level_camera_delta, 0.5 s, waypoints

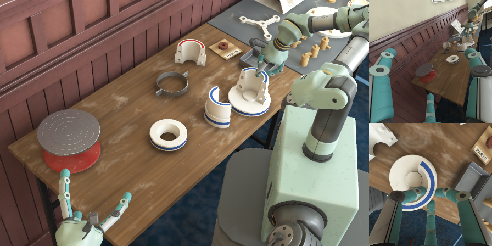R 350 1109 1347, -24 95 19, 64 1 77, 22, tips 0 -20 147, 14 11 144, -17 11 143. L -155 884 613, 7 7 100, 99 -10 -6, 142, tips 0 82 147, 71 -41 147, -71 -41 147. Base. Camera 1231, 4 72 69, 100 -6 0

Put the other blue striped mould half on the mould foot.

R500500500500500500546t500477499i522510503m481510503 L500500500500500500500 B500500500
